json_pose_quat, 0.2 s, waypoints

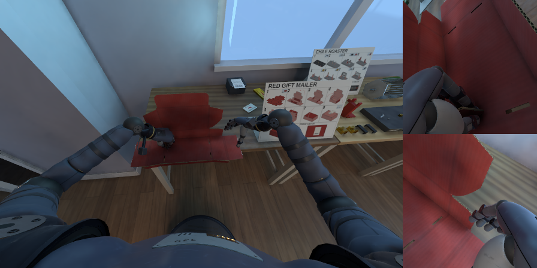R 516 -107 902, -16 31 -94, 88 47 1, 90, tips 15 -6 124, 21 99 125, 4 100 125, -12 99 121, -28 100 105. L 484 214 818, 10 12 -99, -37 93 8, 0, tips 13 -37 124, 18 -49 125, 4 -50 124, -12 -50 121, -27 -49 109. Base. Head 5 52. Camera 121 5 1404, 62 6 -78, 9 -100 0
{"right": {"position": [0.516, -0.107, 0.902], "rotation": [0.151, -0.508, -0.843, -0.095], "gripper": 0.090, "thumb": [0.015, -0.006, 0.124], "index": [0.021, 0.099, 0.125], "middle": [0.004, 0.100, 0.125], "ring": [-0.012, 0.099, 0.121], "little": [-0.028, 0.100, 0.105]}, "left": {"position": [0.484, 0.214, 0.818], "rotation": [0.063, -0.186, 0.979, 0.052], "gripper": 0.000, "thumb": [0.013, -0.037, 0.124], "index": [0.018, -0.049, 0.125], "middle": [0.004, -0.050, 0.124], "ring": [-0.012, -0.050, 0.121], "little": [-0.027, -0.049, 0.109]}, "base": [0.000, 0.000, 0.000], "head": [0.088, 0.906]}

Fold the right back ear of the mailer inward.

{"right": {"position": [0.529, -0.117, 0.897], "rotation": [0.160, -0.571, -0.797, -0.115], "gripper": 0.091, "thumb": [0.016, -0.006, 0.124], "ring": [-0.012, 0.100, 0.121], "little": [-0.027, 0.100, 0.105]}, "left": {"position": [0.486, 0.218, 0.805], "rotation": [0.059, -0.186, 0.979, 0.057], "thumb": [0.017, -0.061, 0.114], "index": [0.019, -0.036, 0.119], "middle": [0.005, -0.046, 0.122], "ring": [-0.012, -0.049, 0.120], "little": [-0.028, -0.048, 0.109]}}
